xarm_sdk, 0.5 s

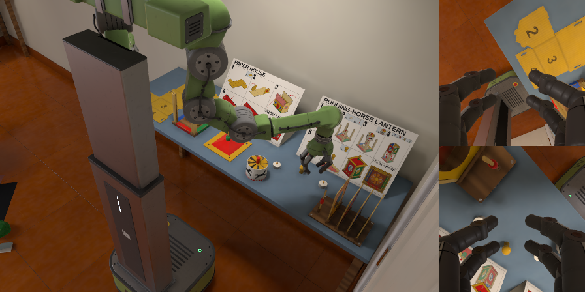R 392 -498 173, 0 0 -100, -69 73 0, 32, tips 18 -24 147, 18 24 147, -18 24 147, -18 -24 147. L 338 505 281, 0 0 -100, 84 -55 0, 39, tips 18 28 146, 18 -27 147, -18 -27 147, -18 27 147. Base. Camera -617 -775 1160, 59 44 -68, 62 -78 4
right.set_servo_cartesian([392.1, -497.8, 173.3, -179.8, 0.0, -136.6])
right.set_gripper_position(218)
right.move_thumb(18.4, -24.0, 146.5)
right.move_index(18.4, 24.3, 146.7)
right.move_middle(-18.4, 24.3, 146.7)
right.move_ring(-18.4, -24.3, 146.5)
left.set_servo_cartesian([338.3, 504.7, 281.4, -179.8, 0.2, 56.8])
left.set_gripper_position(262)
left.move_thumb(18.4, 27.5, 146.3)
left.move_index(18.4, -27.4, 146.7)
left.move_middle(-18.4, -27.4, 146.7)
left.move_ring(-18.4, 27.4, 146.7)
base.move(0.0, 0.0, 0.0)

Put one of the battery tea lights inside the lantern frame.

right.set_servo_cartesian([390.5, -498.5, 173.7, -179.9, -0.1, -136.6])
right.set_gripper_position(217)
right.move_thumb(18.4, -24.2, 147.1)
right.move_index(18.4, 24.1, 146.7)
right.move_middle(-18.4, 24.1, 146.7)
right.move_ring(-18.4, -24.2, 146.7)
left.set_servo_cartesian([336.7, 504.5, 282.1, -179.9, 0.1, 56.8])
left.set_gripper_position(264)
left.move_thumb(18.4, 27.8, 146.3)
left.move_index(18.4, -27.7, 146.8)
left.move_middle(-18.4, -27.7, 146.8)
left.move_ring(-18.4, 27.8, 146.8)
base.move(75.6, 13.9, 0.0)
